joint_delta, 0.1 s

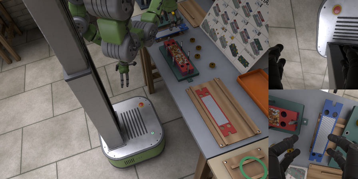R joints -46 -3 57 61 117 152 58, 387 124 910, 1 1 -100, -26 96 0, 63, tips 19 -40 146, 18 40 146, -18 39 146, -18 -39 147. L joints -17 -35 6 76 17 -73 129, 66 215 525, -25 12 -96, -2 -99 -12, 126, tips 18 74 147, 18 -74 147, -18 -74 147, -18 74 147. Torso joints 719. Base. Camera 21 -769 1601, 7 62 -78, 94 -30 -15

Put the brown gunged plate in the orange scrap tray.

R545349649498493506219501t500501500i500501500m500500500r500500500 B500500500
